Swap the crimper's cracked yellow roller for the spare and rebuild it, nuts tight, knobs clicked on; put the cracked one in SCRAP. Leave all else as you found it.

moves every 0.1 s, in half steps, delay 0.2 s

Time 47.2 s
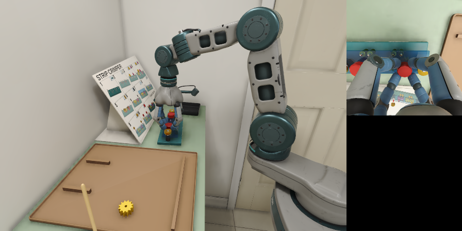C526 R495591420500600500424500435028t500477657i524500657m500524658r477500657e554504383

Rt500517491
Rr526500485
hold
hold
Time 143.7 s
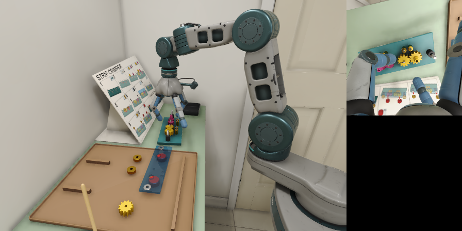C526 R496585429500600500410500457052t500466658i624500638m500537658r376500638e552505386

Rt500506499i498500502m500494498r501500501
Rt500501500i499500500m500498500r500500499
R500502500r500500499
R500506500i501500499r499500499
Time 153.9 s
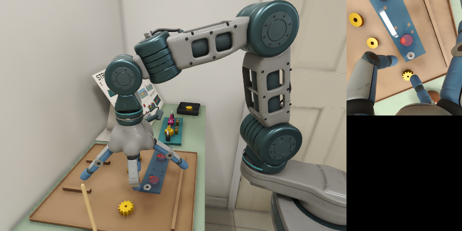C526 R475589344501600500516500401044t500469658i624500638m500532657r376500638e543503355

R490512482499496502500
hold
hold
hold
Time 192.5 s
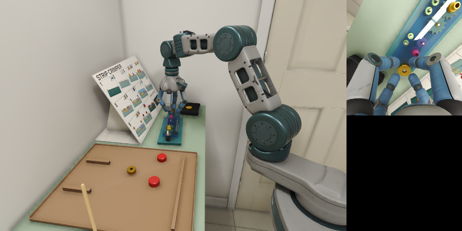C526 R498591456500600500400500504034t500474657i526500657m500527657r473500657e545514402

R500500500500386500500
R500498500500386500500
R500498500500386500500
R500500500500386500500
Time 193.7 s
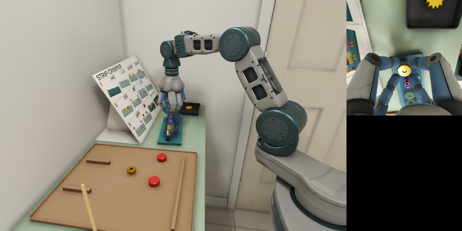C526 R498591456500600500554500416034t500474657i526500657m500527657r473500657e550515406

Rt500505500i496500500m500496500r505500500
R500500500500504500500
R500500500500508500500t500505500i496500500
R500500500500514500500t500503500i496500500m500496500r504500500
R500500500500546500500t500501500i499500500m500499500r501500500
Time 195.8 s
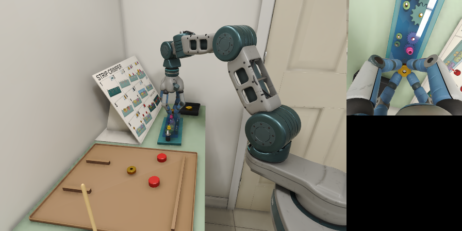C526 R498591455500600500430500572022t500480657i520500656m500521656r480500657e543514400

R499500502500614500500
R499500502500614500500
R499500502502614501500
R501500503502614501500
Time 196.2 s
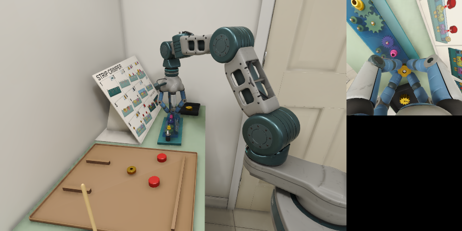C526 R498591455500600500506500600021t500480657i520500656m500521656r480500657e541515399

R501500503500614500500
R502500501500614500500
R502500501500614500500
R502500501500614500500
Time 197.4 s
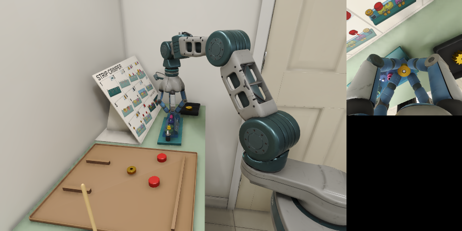C526 R498591456500600500596500527028t500477657i523500657m500524657r476500657e539516397

R501498498500386500500i501500500m500501500r499500500
R500498500500386500500t500498500i502500500m500502501r498500500
R500500500498386499500
R500498500498386499500t500499500
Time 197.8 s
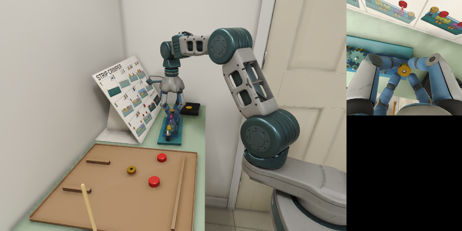C526 R498591455500600501553499584030t500475657i524500657m500524656r475500657e540515398

R500498500499386502500
R500500500499386502500
R500500500500386500500
R500500500500388500500
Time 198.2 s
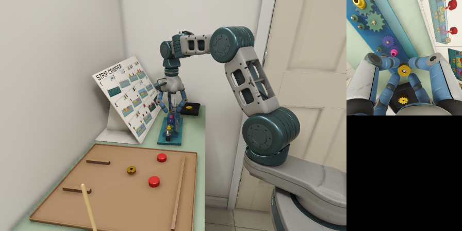C526 R498591456500600500473500596033t500474657i526500657m500526657r474500657e542515399

R502500501500388500500
R502500501500386500500
R500500500500386500500
R500500500500386500500
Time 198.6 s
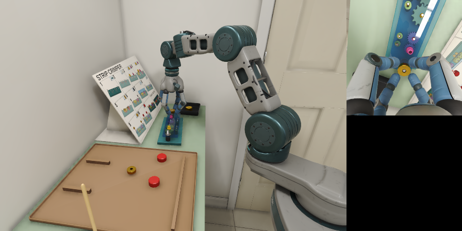C526 R498591456500600500410500544033t500474657i526500657m500526657r474500657e544514401

R500500500500386500500
R500500500500388500500
R500500500500388500500
R500500500500386500500
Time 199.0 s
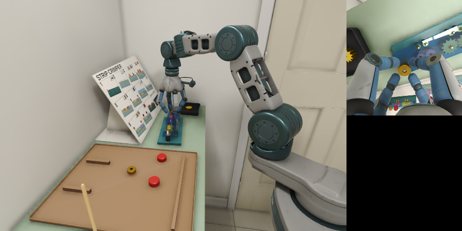C526 R498591456500600500412500453033t500474657i526500657m500526657r474500657e547514403

R500500500500386500500
R500498500500386500500
R500500500500386500500
R500500500500386500500
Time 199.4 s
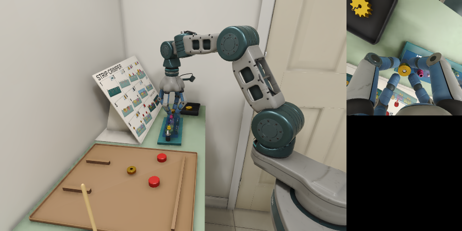C526 R498591456500600500465500406033t500474657i526500657m500526657r474500657e548515405

R500500500502394501500
R500498500502434501500
R500498500500476500500
hold
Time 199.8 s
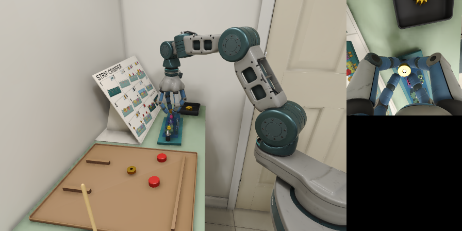C526 R498591456500600500545500411033t500474657i526500657m500526657r474500657e549515406

hold
hold
R501500498500502500500t500504500i496500500m500496500r504500500
R500500500500504500500
R500500500500506500500t500504500r504500500
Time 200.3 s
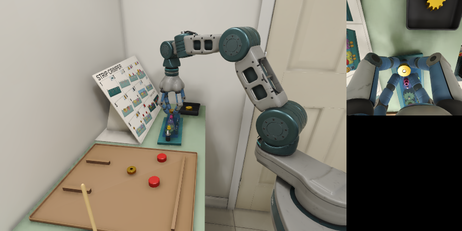C526 R498591456500600500554500416033t500474657i526500657m500526657r474500657e550515406

R500500500500514500500t500504500i496500500m500496500r505500500
R500500500500546500500t500502499i498500499m500497499r504500499
R500502500500582500500t500505497i492500496m500491496r509500496
R500502500500602500500t500508495i487500493m500486493r514500492
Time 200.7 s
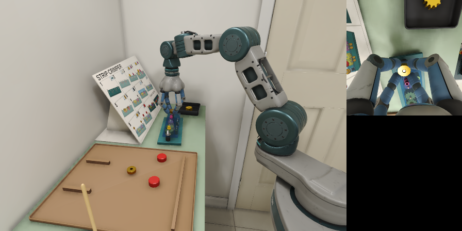C526 R498591456500600500546500411025t500478658i522500657m500522657r477500658e549515406

R500502500500610500500t500510495i484500492m500483491r517500491
R500502500500614500500t500511495i483500492m500482491r518500491
R500500500500614500500t500511495i482500491m500481490r518500490
R500500500500614500500i483500491
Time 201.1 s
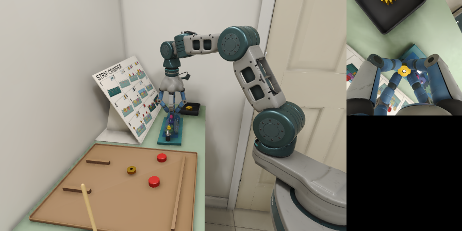C526 R498591456500600500473500404023t500479656i521500656m500521656r479500657e548514405

R500502500501614498500
R500500500501614498500
R499500502500614500500
R499500502500614500500e497500498
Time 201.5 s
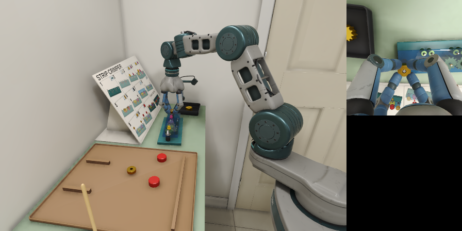C526 R498591456500600500410500456022t500480656i520500656m500521656r479500656e545514402

R500500500500614500500
R500500500500614500500
R500500500500614500500
R501500503500614500500
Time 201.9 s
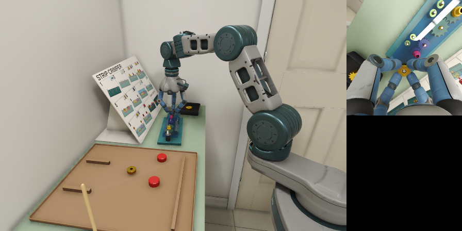C526 R498591456500600500404500527022t500480656i520500656m500521656r479500656e545514402

R502500501500614500500
R500500500500614500500
R500500500500614500500
R500500500500614500500
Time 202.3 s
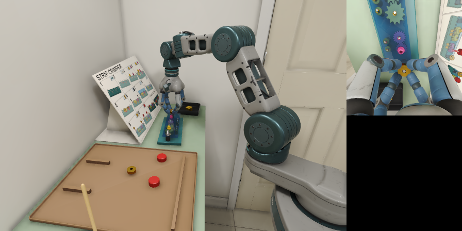C526 R498591456500600500456500590022t500480656i520500656m500521656r479500656e543514400

R500500500500614500500
R500500500500614500500
R500500500500612500500
R500500500500612500500
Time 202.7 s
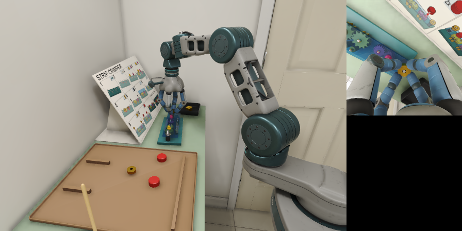C526 R498591456500600500538500593022t500480656i520500656m500521656r479500656e541515398

R500500500501614498500
R500500500501614498500
R500500500500606500500t500508496i487500494m500486493r514500493
R500500500500566500500t500503499i496500498m500495498r505500498
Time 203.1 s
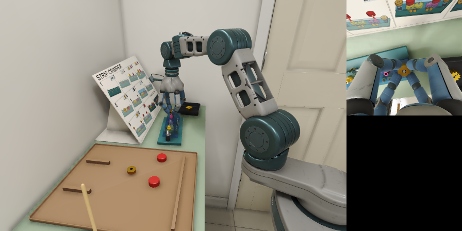C526 R498591456500600500597500525022t500480656i520500656m500521656r479500656e538517397

R498500499500514500500t500499500i501500500m500501500r499500500
R498500499500456500500t500497500i503500500m500502500r498500500
R500500500500414500500t500498500
R500500500500392500500
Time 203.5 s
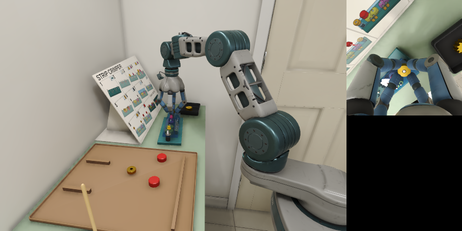C526 R498591456500600500600500492025t500478656i522500656m500522657r477500657e538517397

R500500500500386500500m500501500r499500500
R500500500500386500500t500498500i501500500m500502500r498500500
R500498500499386502500t500498501i502500501m500502501r498500501
R502498501499386502500
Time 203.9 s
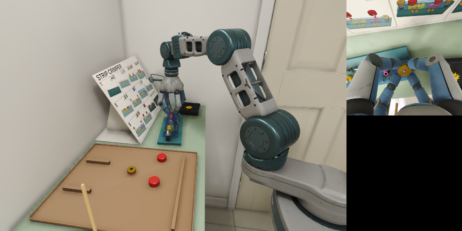C526 R498591456500600500583500556027t500477656i523500656m500523656r477500656e539516397

R502500501500388500500t500499501i502500501m500502501r498500501
R500500500500388500500t500499500
R500498500500386500500t500499500
R502498501500386500500
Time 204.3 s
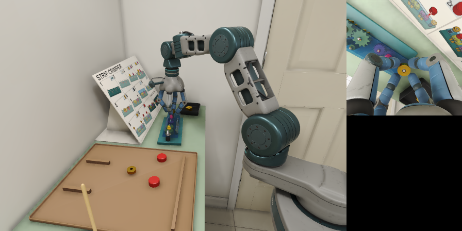C526 R498591456500600500515500599032t500475657i525500657m500525657r474500657e541515399

R500500500500386500500i501500500
R500500500498386499500
R500500500498386499500
R500500500500386500500
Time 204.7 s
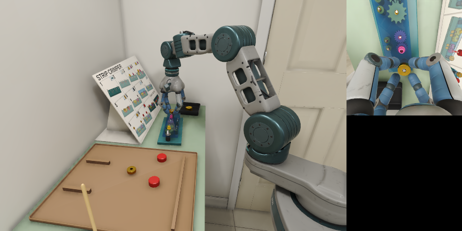C526 R498591456500600500436500577033t500474657i526500657m500526657r474500657e543514400

R501500498500388500500
R501500498500388500500
R500500500500386500500
R500500500500386500500
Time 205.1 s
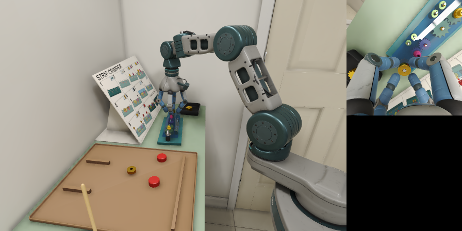C526 R498591456500600500400500504033t500474657i526500657m500526657r474500657e545514402

R500500500500386500500
R500500500500386500500
R500500500500386500500
R500500500500388500500
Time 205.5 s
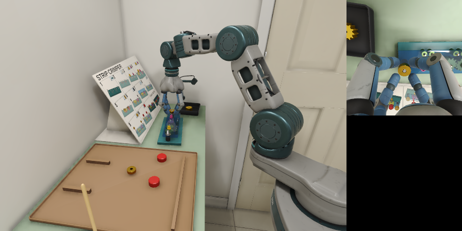C526 R498591456500600500438500421033t500474657i526500657m500526657r474500657e547514404

R500500500500388500500
R500500500499386502500
R500498500499394502500
R500498500500432500500
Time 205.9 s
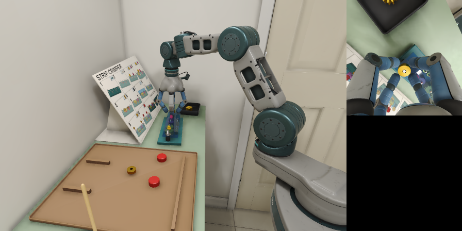C526 R498591456500600500506500400033t500474657i526500657m500526657r474500657e549515406

hold
hold
hold
Rt500504500i496500500m500495500r505500500
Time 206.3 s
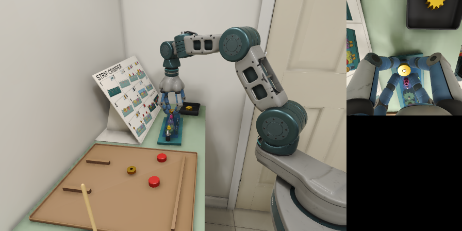C526 R498591456500600500554500416033t500474657i526500657m500526657r474500657e550515407

R500500500500504500500
R500500500500508500500t500504500m500495500r505500500
R500500500500516500500t500504500i496500500m500496500r504500500
R500500500500546500500t500502499i497500499m500495498r505500498
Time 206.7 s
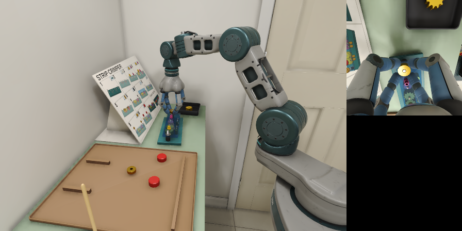C526 R498591456500600500553500415026t500477657i523500657m500523658r477500658e550515407

R500502500500580500500t500507497i489500495m500488494r512500494
R500502500500602500500t500511494i482500491m500480489r519500489
R502500501500610500500t500515492i478500487m500476486r524500486
R500500500500614500500t500516492i476500486m500474485r526500485
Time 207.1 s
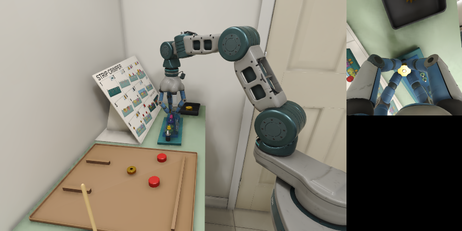C526 R498591456500600500503500400021t500480656i520500656m500520657r480500657e549515406

R500500500501614498500t500516491i475500485m500473484r527500484
R500500500501614498500
R500500500500614500500r526500484
R500500500500614500500
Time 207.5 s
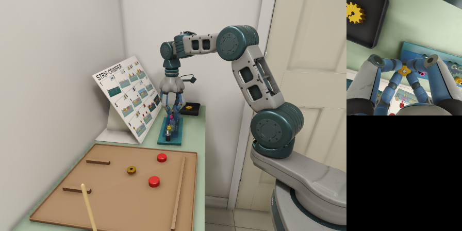C526 R498591456500600500436500423020t500480656i520500656m500519656r481500656e547514404

R500502500500614500500
R500502500500614500500
R500502500500614500500
R500502500498614499500
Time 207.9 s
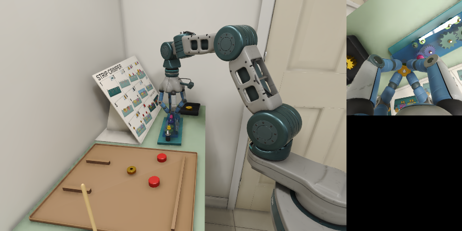C526 R498592456500600500400500496020t500481656i520500656m500519656r481500656e545514402

R500502500498614499500
R500502500500614500500
R498502499501612498500
R498502499500612500500
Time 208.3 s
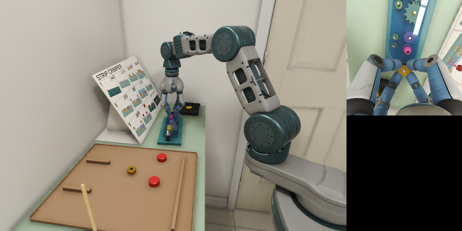C526 R498592456500600500439500579020t500481656i520500656m500519656r481500656e542514400

R500502500500614500500
R500502500500614500500
R498502499500614500500
R498502499500614500500
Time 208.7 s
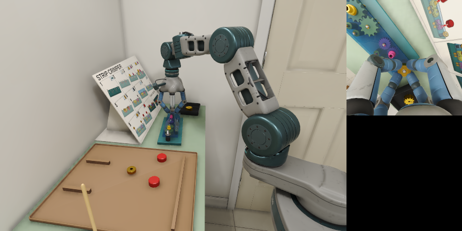C526 R498592456500600500507500600020t500481656i519500656m500519656r481500656e541515399

R498502499500614500500
R500502500500614500500
R500502500500614500500
R500502500500614500500
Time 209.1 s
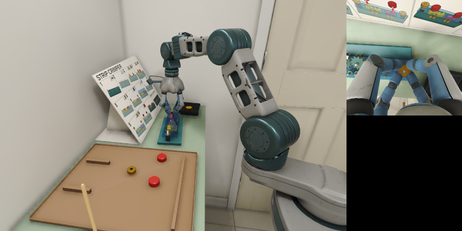C526 R498592456500600500585500553020t500481656i519500656m500519656r481500656e539516397

R498502499500614500500
R500500500500614500500
R500500500500608500500
R500502500500570500500
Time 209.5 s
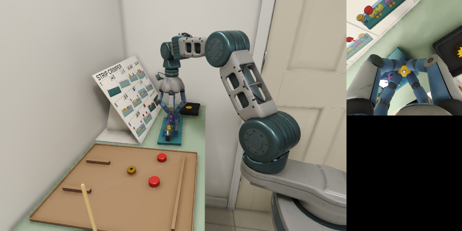C526 R498592456500600500599500484020t500481656i520500656m500519657r481500656e538517396

hold
hold
R500500500500504500500
hold
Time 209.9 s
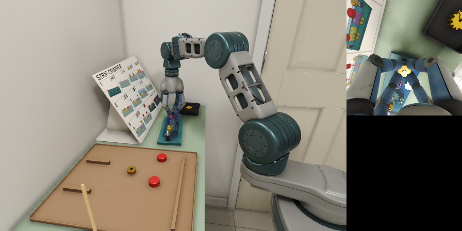C526 R498592455500600500585500447020t500480656i520500656m500519657r481500656e537518396

hold
R500500500502492501500
R500500500502484501500t500512494i481500489m500479488r520500489
R499500502500488500500t500504498i493500497m500493497r507500497
Rt500499500i501500500m500501500r499500500
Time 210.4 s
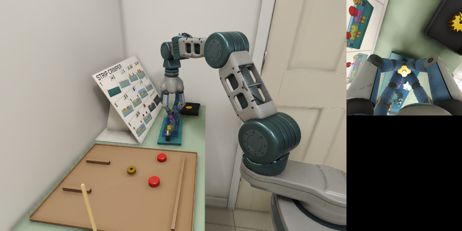C526 R498592455500600500587500451020t500480656i520500656m500519656r481500656e537518395

R499502502500500500500t500497500i503500500m500503500r497500500
R500502500t500495500i505500500m500505500r495500500
Rt500493501i507500501m500508500r493500500
Rr493500500
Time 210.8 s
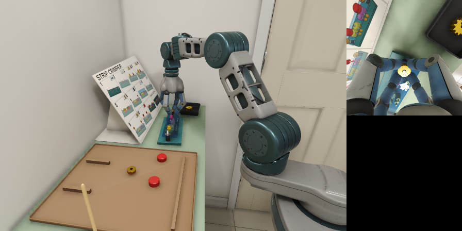C526 R498592456500600500589500455025t500478656i522500656m500522657r478500657e537518396

hold
R500496500r498500501
R500490500t500499501
R500478500
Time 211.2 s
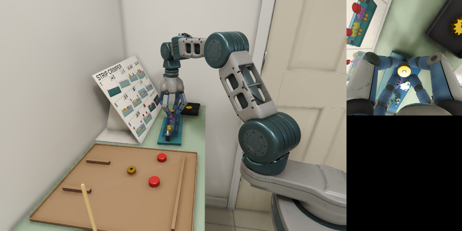C526 R498592456500600500589500454038t500472657i528500657m500529657r471500657e537518396

R500466500
R498460492500494500500t500498500i502500501m500501501r499500500
R493464481500482500500
R486474461500462500500t500499500i502500500m500501500
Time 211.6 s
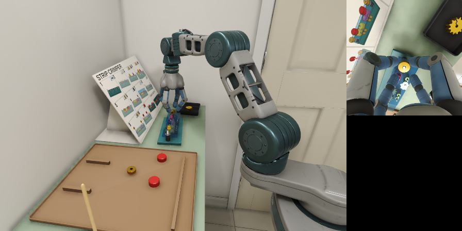C526 R498585455500600500590500456040t500471658i528500657m500530657r471500658e538517395

R478488437500440500500
R469494413500422500500
R465498401498408499500
R465500396498402499500e506472440
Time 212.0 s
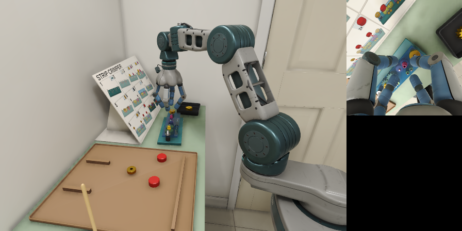C526 R493582443500600500600500495042t500470658i530500657m500530657r470500658e538512386

R464500398500402500500e508476444
R465500396500402500500
R463500395498400499500
R463500395498400499500
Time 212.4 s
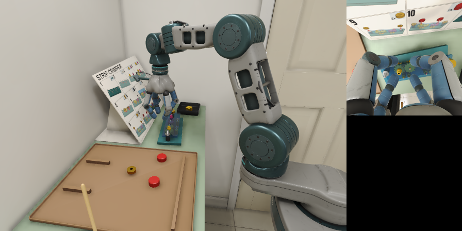C526 R487582424500600501584500555042t500470658i530500657m500530657r470500658e539508376

R463500395498402499500
R463504395498402499500
R463512395498402499500
R463522400499404502500
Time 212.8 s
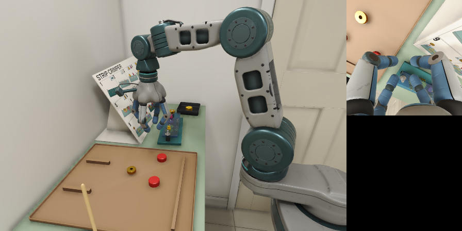C526 R479582401500600500525499597042t500470658i530500657m500530657r470500658e540505365

R465532401499406502500
R469538408498412499500
R472538419498422499500
R479532438500442500500
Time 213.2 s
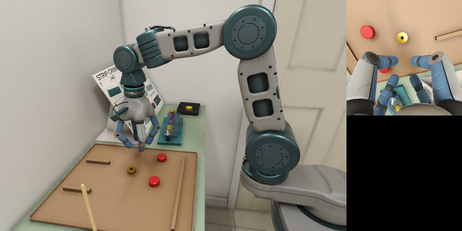C526 R471587380500600500456500590042t500470658i530500657m500530657r470500658e538505358

R486520461499464502500
R494510482499482502500
R499504494
hold
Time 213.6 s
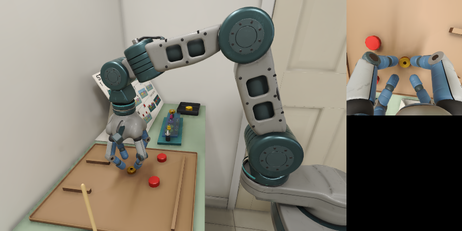C526 R467593368500600500426500567042t500470658i530500657m500530657r470500658e534506354

hold
hold
R499506502
R499514502
R499524502
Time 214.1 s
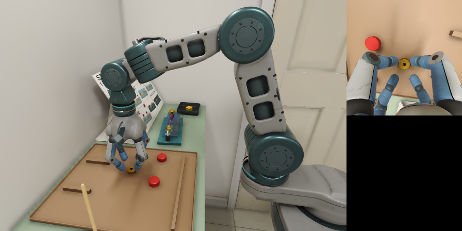C526 R467594368500600500425500567042t500470658i530500657m500530657r470500658e534506354

R500530500
R500528500500502500500
R500520500t500506500i495500500m500495500r507500500
Rt500502499i499500499m500499499r503500499
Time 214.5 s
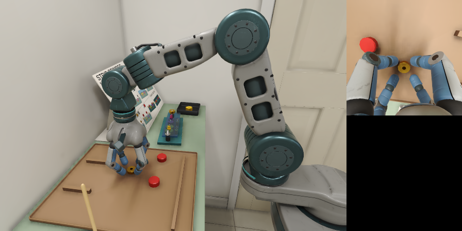C526 R467599368500600500426500567042t500470658i530500657m500530657r470500658e533506355

R500502500500498500500t500505498i493500498m500493498r508500497
Rt500505500i496500500m500496500r505500500
Rt500503501i492500501m500492501r503500501
Rt500503501i498500501m500498501r502500501
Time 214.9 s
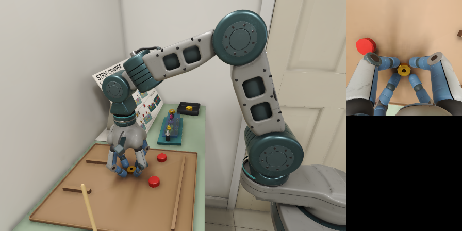C526 R467601368500600500425500567033t500474656i526500656m500526656r476500656e532507355

Rt500504500i497500500m500497500r498500500
Rt500503499i498500499m500498499r504500499
Rt500505497i492500496m500492496r510500496
Rt500507496i488500494m500487494r514500494
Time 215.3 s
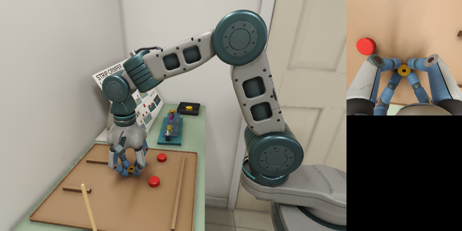C526 R467601368500600500425500567025t500478658i522500657m500522657r477500657e532507355

R500498500t500505498i491500496m500490496r509500496
R502492501m500492496
R502480501
R502466501500498500500
